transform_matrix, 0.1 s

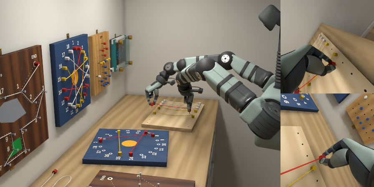R 705 -174 907, 0 0 -100, 82 57 0, 2, tips 12 28 105, 14 49 106, 5 38 53, -8 36 47. L 500 -178 904, 0 0 -100, -15 99 0, 3, tips 13 -28 104, 13 -48 106, 6 -37 53, -8 -36 47. Base. Camera -113 1491 1482, 45 -85 -27, -88 -47 -1
right matrix: -0.566 0.824 0.004 0.705 0.824 0.566 0.001 -0.174 -0.001 0.003 -1.000 0.907; gripper: 0.002; thumb: 0.012 0.028 0.105; index: 0.014 0.049 0.106; middle: 0.005 0.038 0.053; ring: -0.008 0.036 0.047
left matrix: -0.988 -0.153 -0.001 0.500 -0.153 0.988 0.000 -0.178 0.001 0.000 -1.000 0.904; gripper: 0.003; thumb: 0.013 -0.028 0.104; index: 0.013 -0.048 0.106; middle: 0.006 -0.037 0.053; ring: -0.008 -0.036 0.047
base: 0.000 0.000 0.000

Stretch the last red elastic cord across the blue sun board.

right matrix: -0.430 0.903 0.002 0.716 0.903 0.430 0.001 -0.202 0.000 0.003 -1.000 0.910; gripper: 0.000; thumb: 0.014 0.044 0.100; index: 0.015 0.033 0.100; middle: 0.005 0.038 0.052
left matrix: -0.990 -0.144 0.001 0.514 -0.144 0.990 -0.008 -0.162 0.000 -0.008 -1.000 0.906; gripper: 0.000; thumb: 0.014 -0.040 0.100; index: 0.015 -0.035 0.101; middle: 0.006 -0.037 0.052
